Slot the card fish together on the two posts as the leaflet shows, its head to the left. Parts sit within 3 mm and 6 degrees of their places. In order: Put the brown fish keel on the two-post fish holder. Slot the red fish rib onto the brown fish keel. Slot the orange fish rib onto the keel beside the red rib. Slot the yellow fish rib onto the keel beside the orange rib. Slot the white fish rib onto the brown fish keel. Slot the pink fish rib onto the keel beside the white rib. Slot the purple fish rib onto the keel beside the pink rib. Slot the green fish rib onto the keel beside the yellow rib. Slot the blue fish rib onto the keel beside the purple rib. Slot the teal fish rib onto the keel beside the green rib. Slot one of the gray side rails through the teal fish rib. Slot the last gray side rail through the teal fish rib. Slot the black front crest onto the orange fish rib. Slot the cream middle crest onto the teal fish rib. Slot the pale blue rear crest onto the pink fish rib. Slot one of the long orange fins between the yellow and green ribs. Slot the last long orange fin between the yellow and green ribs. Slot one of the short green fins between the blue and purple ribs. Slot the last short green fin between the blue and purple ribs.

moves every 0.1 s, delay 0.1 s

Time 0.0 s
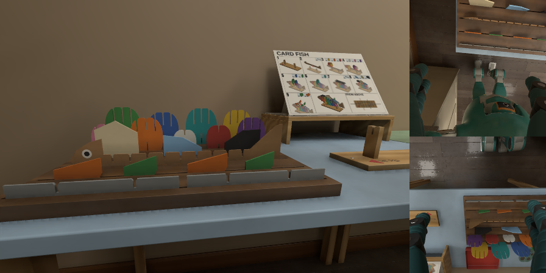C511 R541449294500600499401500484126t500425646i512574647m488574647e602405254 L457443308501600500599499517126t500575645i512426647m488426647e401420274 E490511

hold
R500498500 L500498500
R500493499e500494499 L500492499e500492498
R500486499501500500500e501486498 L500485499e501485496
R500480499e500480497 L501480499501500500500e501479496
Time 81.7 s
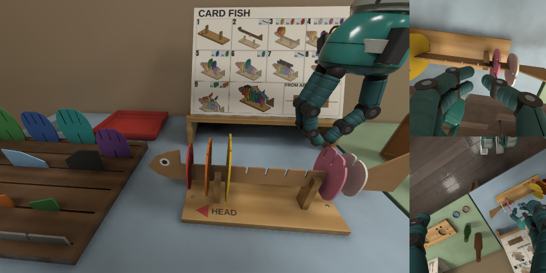C532 R570451249500600500415500553126t500425646i512574647m488574647e588407178 L543532310495600498600506506010t500514645i512487646m488487647e470472320 E532532

L455498514500481501500
L455498514500481501500
L455499514500482501500
L455499515500482500500
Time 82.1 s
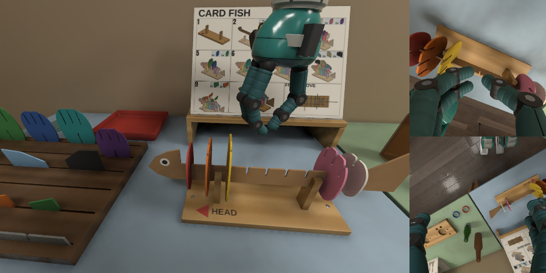C532 R570451249500600500415500553126t500425646i512574647m488574647e588407178 L526532315495600497595506530010t500514645i512487646m488487647e454471325 E532532

L455499515500481500500
L455498515500481501500
L455499514500482501500
L455499514500482501500
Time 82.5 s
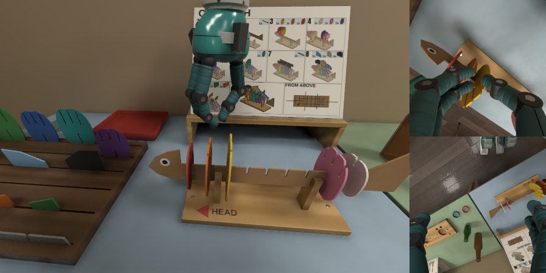C532 R570451249500600500415500553126t500425646i512574647m488574647e588407178 L506531322496600496582505556010t500514645i512487646m488487647e433469325 E532532

L455499515500481500500
L455500515500481500500
L455501514500482501500
L455502514500482501500e463487483
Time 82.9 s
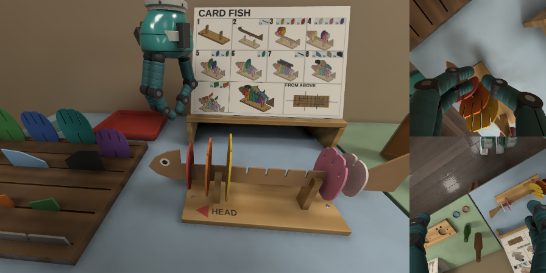C532 R570451249500600500415500553126t500425646i512574647m488574647e588407178 L486531329498600495563505577010t500514645i512487646m488487647e413466321 E532532

L456503515500482500500e465486481
L455504515500481500500
L455507514500481501500
L455510514500482501500
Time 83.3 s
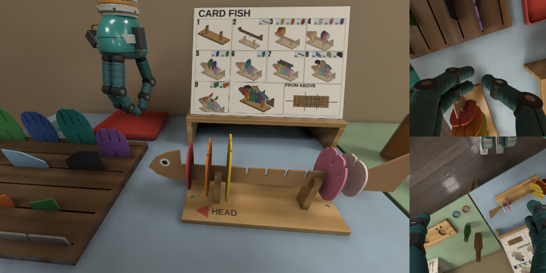C532 R570451249500600500415500553126t500425646i512574647m488574647e588407178 L465532335499600495539505592010t500514645i512487646m488487647e397461313 E532532

L456511515500482500500
L462515513500484500500
L474520508500489500500
L487520505500494501500
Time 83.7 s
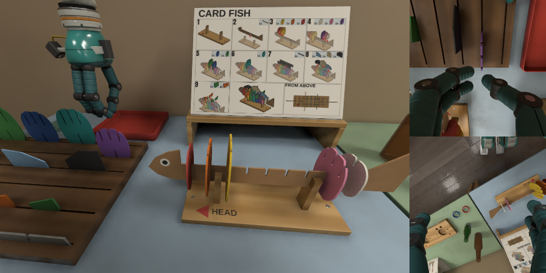C532 R570451249500600500415500553126t500425646i512574647m488574647e588407178 L445539342500600494511506599010t500514645i512487646m488487647e387458304 E532532

L496515502
L499510500500500500500
hold
hold
